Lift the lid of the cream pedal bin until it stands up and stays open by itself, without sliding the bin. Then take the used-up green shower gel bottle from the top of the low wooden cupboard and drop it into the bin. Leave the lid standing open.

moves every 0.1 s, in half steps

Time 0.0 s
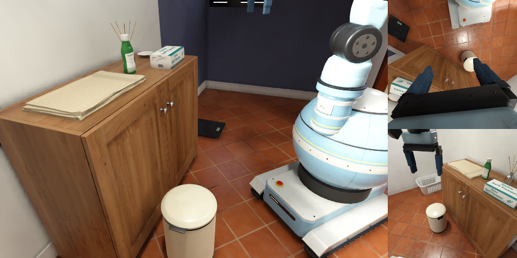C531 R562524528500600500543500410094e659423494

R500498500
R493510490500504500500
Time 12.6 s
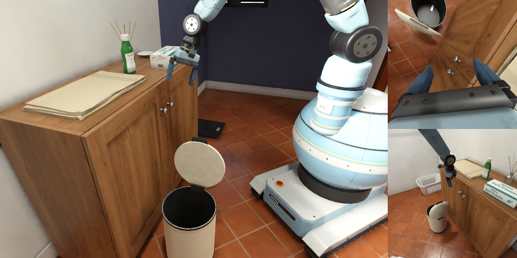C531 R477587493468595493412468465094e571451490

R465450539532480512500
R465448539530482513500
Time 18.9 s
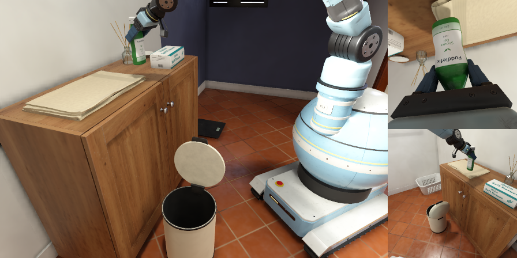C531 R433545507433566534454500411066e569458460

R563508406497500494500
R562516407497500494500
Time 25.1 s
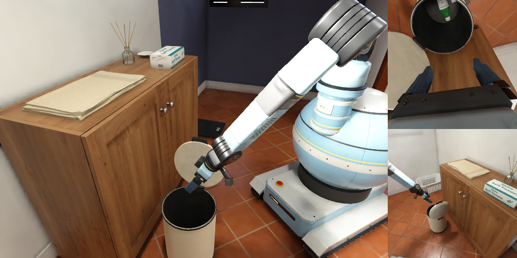C531 R493666424453585524454500411094e579523391

hold
hold
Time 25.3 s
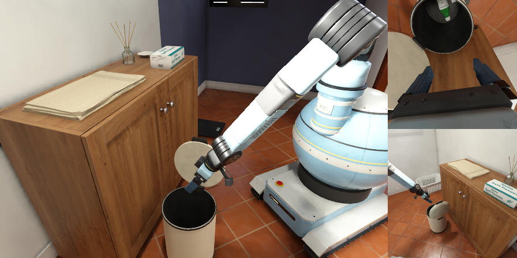C531 R493666424453585524454500411094e579523391

hold
hold
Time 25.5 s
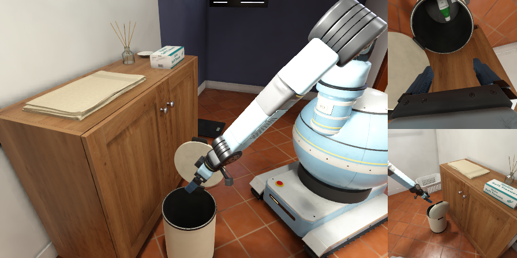C531 R493666424453585524454500411094e579523391

done
